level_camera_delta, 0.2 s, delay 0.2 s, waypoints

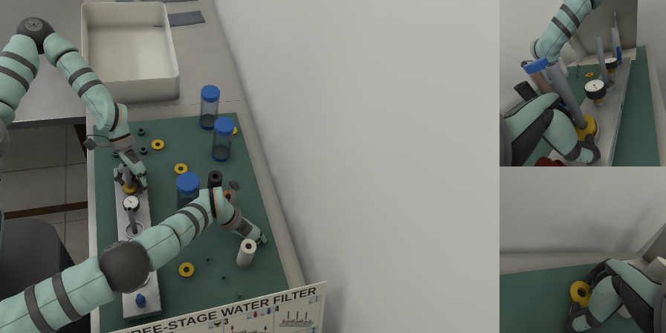R 146 978 454, 21 94 28, 80 0 -60, 22, tips 13 14 91, 14 62 92, 5 36 62. L -202 929 544, -19 90 -40, -91 0 42, 21, tips 14 -16 91, 14 -62 92, 5 -38 55. Base. Camera 985, 11 81 57, 99 -14 0

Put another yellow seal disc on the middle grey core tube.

R500481501500500500484t501508498i501492498m500500496 L500500500500500500506t499505500i500495500m500500500 B500499500
